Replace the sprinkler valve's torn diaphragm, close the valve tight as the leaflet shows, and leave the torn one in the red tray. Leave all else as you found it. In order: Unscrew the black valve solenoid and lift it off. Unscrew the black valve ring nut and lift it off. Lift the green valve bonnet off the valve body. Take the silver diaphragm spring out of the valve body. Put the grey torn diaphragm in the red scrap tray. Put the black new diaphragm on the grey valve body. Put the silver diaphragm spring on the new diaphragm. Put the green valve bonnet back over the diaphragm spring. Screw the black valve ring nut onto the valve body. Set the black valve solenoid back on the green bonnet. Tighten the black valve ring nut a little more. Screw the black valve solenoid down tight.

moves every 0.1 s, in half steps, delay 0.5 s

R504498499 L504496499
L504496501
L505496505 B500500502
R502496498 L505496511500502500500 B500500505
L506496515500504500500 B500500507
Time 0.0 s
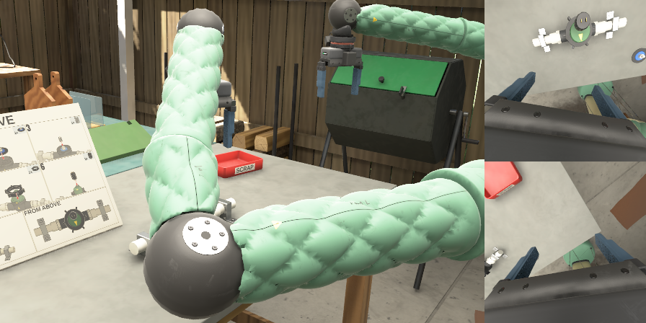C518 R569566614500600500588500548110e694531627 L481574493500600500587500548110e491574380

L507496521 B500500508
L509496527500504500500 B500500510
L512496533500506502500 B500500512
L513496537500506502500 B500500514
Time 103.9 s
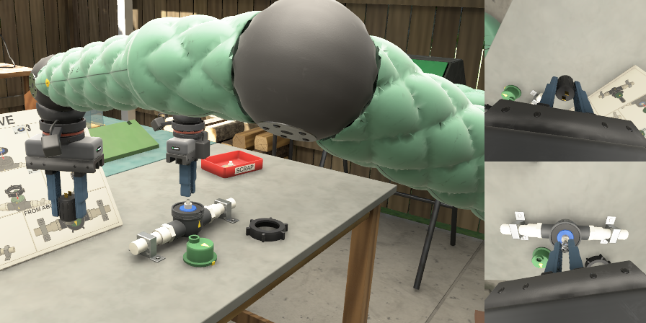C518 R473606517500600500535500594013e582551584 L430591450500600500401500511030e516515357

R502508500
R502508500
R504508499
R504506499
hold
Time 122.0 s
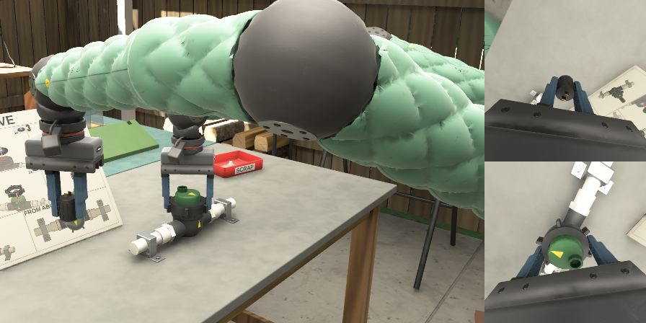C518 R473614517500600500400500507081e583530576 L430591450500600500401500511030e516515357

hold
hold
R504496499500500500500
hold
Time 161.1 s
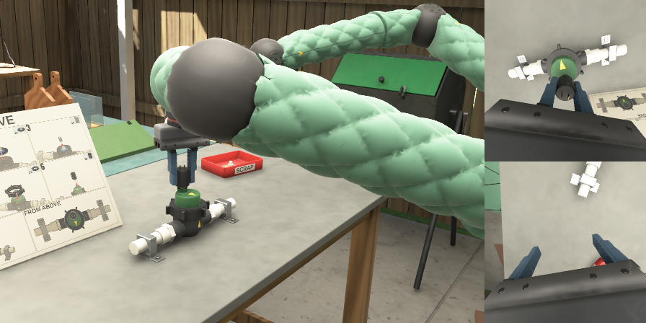C518 R515591565500600500401500511100e629516618 L470601519500600500411500454030e496527396

hold
L504496499500500500500
hold
hold
hold
L504496499500500500515
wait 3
L502496502500498500500
L502496502500468500500
L502498500500428500500
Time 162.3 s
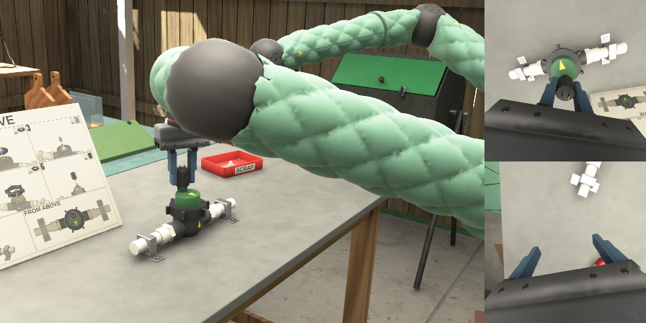C518 R515591565500600500401500511100e629516618 L470601519500600500411500455030e496527396

L502496500500406500500e502488518
L504494499500398502500
L504496499500396500500
L504496501500396500500e501488522
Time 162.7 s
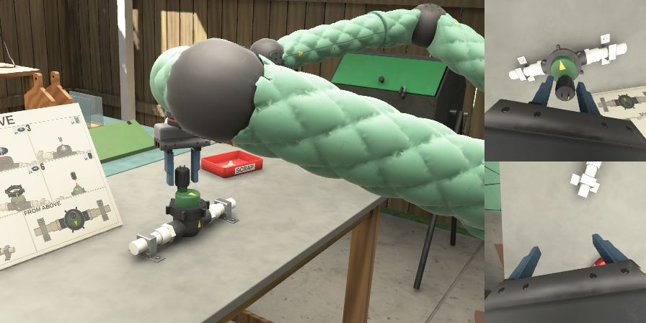C518 R515591565500600500401500511100e629516618 L470601519500600500412500452045e496526396

L502496500500394500500
L502498500500396500500
L502496500500394500500
L504496501498396500500
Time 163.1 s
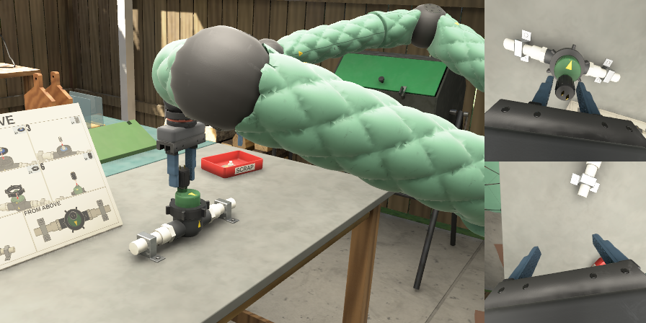C518 R515591565500600500401500511100e630516618 L470601519500600500455500411045e498523397

L504494499498394500500e506480528
L502496500500396500500
L502496500500394500500
L502496500500396500500
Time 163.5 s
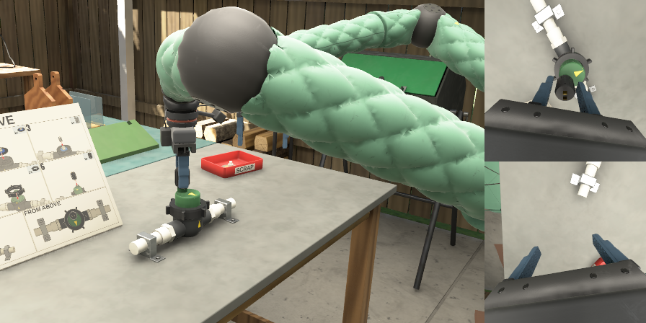C518 R515591565500600500401500511100e629516618 L470601519500600501531500405045e499518398

L504496499500394500500
L504496499500396500500
L504494501500396500500
L502496502500396500500
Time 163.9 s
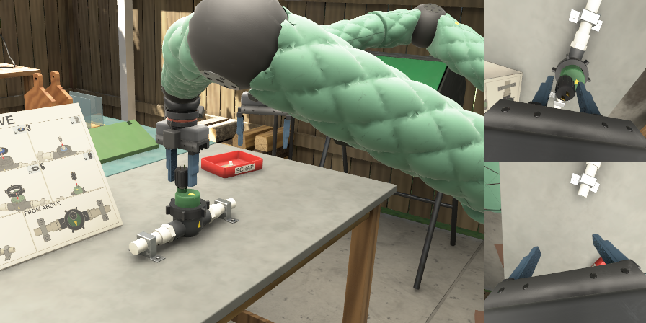C518 R515591565500600500401500511100e629516618 L470601519500600500589500454045e502511400

L502496500500396500500
L504496499500396500500
L504494499498396500500
L502496500498398500500e513480541
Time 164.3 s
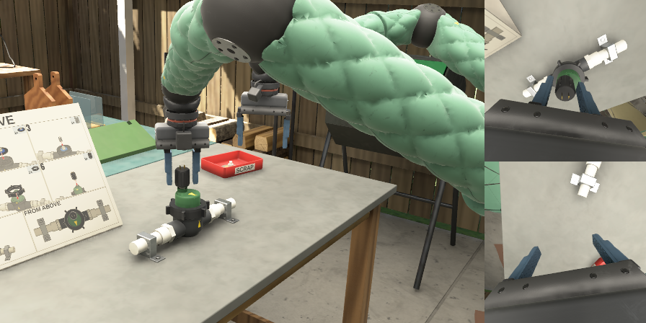C518 R515591565500600500401500511100e629516618 L470601519500600500595500530045e506503404

L502496502500410500500e492510517
L504498499500428500500e471540494
L502498498500452500500e471542494
hold
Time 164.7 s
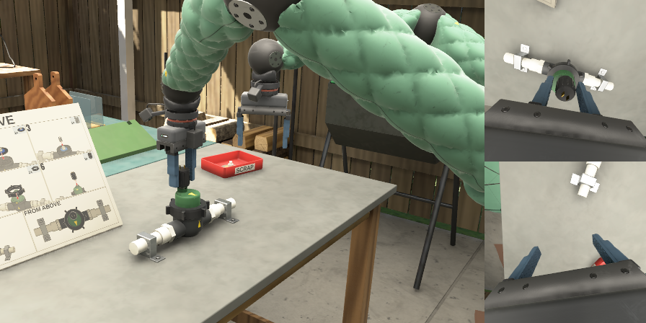C518 R515591565500600500401500511100e629516618 L470601519500600500537500593045e513492411

hold
L506494503500500502471
hold
L502496500
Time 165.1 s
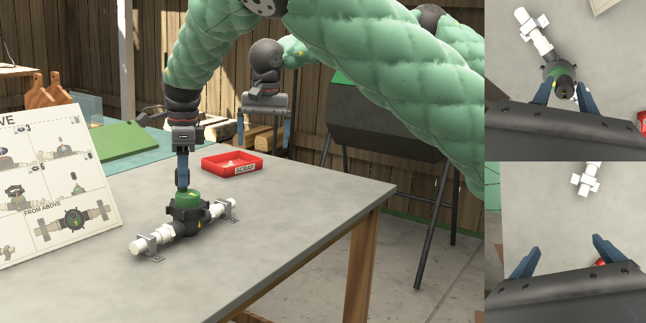C518 R515591565500600500401500511100e629516618 L470601519500600500480500598045e512494410

hold
L500496500500502500500
L500498500500530500500e473540497
L500498500500570500500
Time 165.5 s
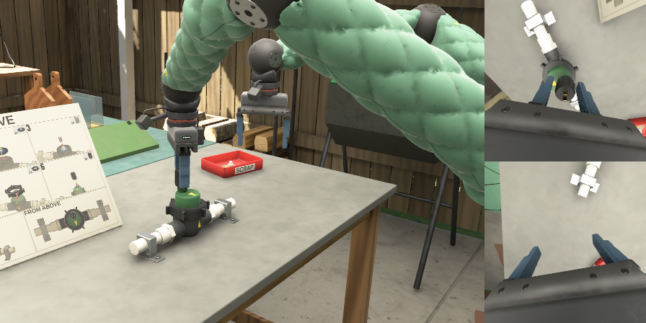C518 R515591565500600500401500511100e630516618 L470601520500600500472500596042e511495409

L500498500500594500500
L500498500500604500500
L500498500500604500500
L500498502500606500500
